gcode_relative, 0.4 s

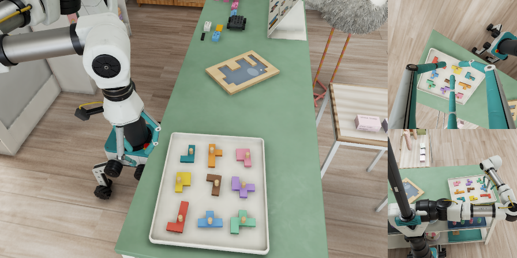R 327 -569 1068, 0 0 -100, 0 100 0, 38, tips 0 -25 199, 22 13 199, -22 13 199. Base. Camera 572 -977 1660, -15 65 -75, 98 19 -3

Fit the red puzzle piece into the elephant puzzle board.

G91 G1 X49.8 Y-21.3 Z-67.6 A-0.2 B0.0 C-0.2 S38.0
